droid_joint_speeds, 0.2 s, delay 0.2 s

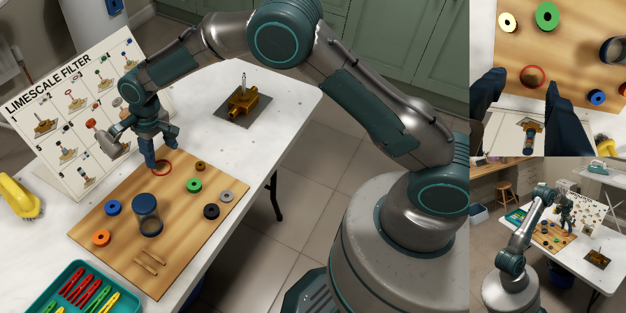R joints -27 49 80 6 49 10, 603 318 70, -2 8 -100, -23 97 9, 69. Torso joints 106. Base. Camera -48 597 876, 49 -43 -76, -66 -75 0

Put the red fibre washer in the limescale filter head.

[0.00, 0.20, -0.06, 0.01, -0.14, -0.02, 0.23, 0.000, 0.000, 0.000, 0.00]
